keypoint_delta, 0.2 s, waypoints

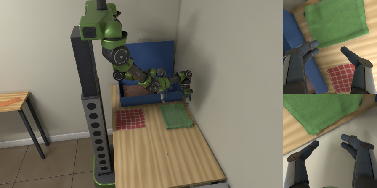R 374 1010 1272, 25 97 5, 23 -11 97, 57, tips 0 -38 145, 12 36 147, -12 37 147. L 185 1010 1321, 25 97 5, -28 12 -95, 57, tips 0 38 145, 12 -37 146, -12 -37 147. Base. Camera 1963, -1 59 81, 100 1 0

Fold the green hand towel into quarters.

R507491517493502494470508507t500500500i500500500m500500500 L509492485495500491469508506t500500500i500500500m500500500 B500500500
